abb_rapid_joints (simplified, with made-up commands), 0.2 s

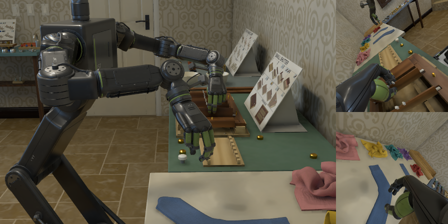R joints 74 64 -75 100 -133 82 -103, 537 -399 155, 0 0 -100, 77 -64 0, 32, tips 15 24 124, 24 70 125, 6 70 125, -10 40 67, -21 39 59. L joints 56 60 -64 92 106 -63 -56, 462 250 74, -3 -4 -100, -24 97 -3, 4, tips 14 -38 124, 23 -57 125, 6 -57 125, -10 -43 56, -22 -42 50. Torso joints 436. Base. Camera 737 -1396 588, -26 92 -30, 96 27 -2
T_ROB_R: MoveAbsJ [74.5,63.6,-75.3,99.7,-132.7,82.5,-103.2], v10, fine, tool0;
T_ROB_R: g_MoveTo 31.7;
T_ROB_R: Set_thumb [15.1,23.5,124.1];
T_ROB_R: Set_index [23.9,70.3,125.2];
T_ROB_R: Set_middle [6.0,70.2,124.9];
T_ROB_R: Set_ring [-9.7,40.0,66.6];
T_ROB_R: Set_little [-20.9,39.0,59.2];
T_ROB_L: MoveAbsJ [55.7,60.0,-63.9,91.6,106.3,-63.0,-56.4], v10, fine, tool0;
T_ROB_L: g_MoveTo 3.9;
T_ROB_L: Set_thumb [14.4,-37.6,124.0];
T_ROB_L: Set_index [23.3,-56.5,125.0];
T_ROB_L: Set_middle [6.0,-56.5,124.8];
T_ROB_L: Set_ring [-10.0,-43.2,55.9];
T_ROB_L: Set_little [-22.1,-42.0,50.5];
Set_torso [435.6];
Set_base [0.0,0.0,0.0];

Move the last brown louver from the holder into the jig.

T_ROB_R: MoveAbsJ [74.5,63.6,-75.3,99.6,-132.7,82.5,-103.2], v10, fine, tool0;
T_ROB_R: g_MoveTo 32.1;
T_ROB_R: Set_thumb [15.2,23.5,124.1];
T_ROB_R: Set_index [23.9,70.4,124.9];
T_ROB_R: Set_middle [6.0,70.4,125.0];
T_ROB_R: Set_ring [-9.7,40.0,66.7];
T_ROB_R: Set_little [-21.5,39.0,58.9];
T_ROB_L: MoveAbsJ [55.5,59.5,-63.9,90.9,106.2,-62.9,-56.8], v20, fine, tool0;
T_ROB_L: g_MoveTo 0.0;
T_ROB_L: Set_thumb [14.9,-52.5,118.8];
T_ROB_L: Set_index [21.6,-48.6,122.1];
T_ROB_L: Set_middle [5.3,-48.6,121.8];
T_ROB_L: Set_ring [-10.1,-43.4,55.9];
T_ROB_L: Set_little [-21.7,-42.0,50.4];
